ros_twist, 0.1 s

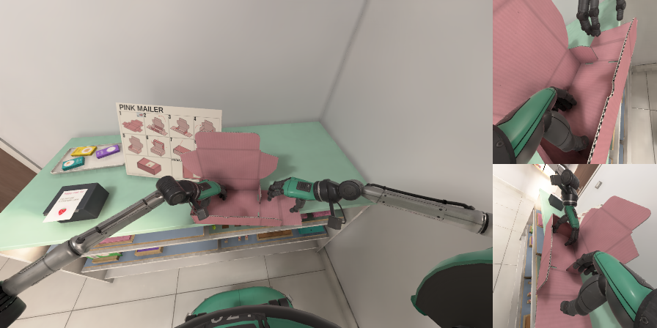R 387 -179 66, 13 23 -96, 53 81 27, 70, tips 15 4 124, 21 90 125, 4 89 125, -12 90 122, -28 91 108. L 444 56 17, 1 0 -100, -65 76 0, 67, tips 15 -6 124, 21 -88 125, 4 -87 125, -12 -90 122, -27 -90 109. Base. Head -8 42. Camera 119 -12 574, 68 -10 -73, -14 -99 1

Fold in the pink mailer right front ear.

right_twist: {linear: {x: -0.093, y: 0.030, z: 0.011}, angular: {x: 0.56, y: -0.30, z: 0.41}}
right_gripper: {position: 0.070}
right_thumb: {thumb_x: 0.000, thumb_y: 0.000, thumb_z: 0.000}
right_index: {index_x: 0.000, index_y: 0.000, index_z: 0.000}
right_middle: {middle_x: 0.000, middle_y: 0.000, middle_z: 0.000}
right_ring: {ring_x: 0.000, ring_y: 0.000, ring_z: 0.000}
right_little: {little_x: 0.000, little_y: 0.000, little_z: 0.000}
left_twist: {linear: {x: 0.000, y: 0.000, z: 0.000}, angular: {x: 0.00, y: 0.00, z: 0.00}}
left_gripper: {position: 0.068}
left_thumb: {thumb_x: 0.000, thumb_y: 0.000, thumb_z: 0.000}
left_index: {index_x: 0.000, index_y: 0.000, index_z: 0.000}
left_middle: {middle_x: 0.000, middle_y: 0.000, middle_z: 0.000}
left_ring: {ring_x: 0.000, ring_y: 0.000, ring_z: 0.000}
left_little: {little_x: 0.000, little_y: 0.000, little_z: 0.000}
cmd_vel: {linear: {x: 0.000, y: 0.000}, angular: {z: 0.00}}
head: {pan: 0.00, tilt: 0.00}
